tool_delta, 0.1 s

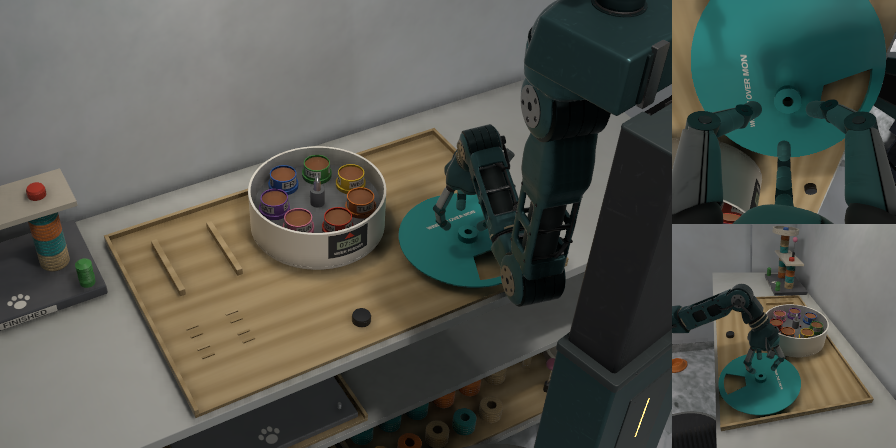R 257 1248 1415, -1 100 -1, 0 -1 -100, 60, tips 0 -39 152, 33 19 152, -33 19 152. Base. Camera 1333, 0 67 74, 100 0 0

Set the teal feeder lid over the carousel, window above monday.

R516501508501502503500t500500500i500499500m501500500 B500500500
